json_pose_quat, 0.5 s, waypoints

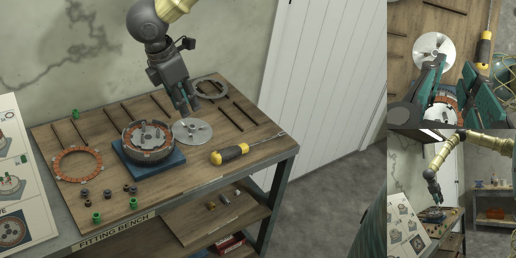R 711 -126 137, -19 -34 -92, -97 24 11, 28. Base. Camera 105 406 747, 56 -52 -65, -64 -77 6
{"arm": {"position": [0.711, -0.126, 0.137], "rotation": [0.182, 0.612, -0.766, 0.075], "gripper": 0.028}, "base": [0.000, 0.000, 0.000]}

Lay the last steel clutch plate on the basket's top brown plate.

{"arm": {"position": [0.781, -0.301, 0.086], "rotation": [0.162, 0.640, -0.739, 0.134]}}
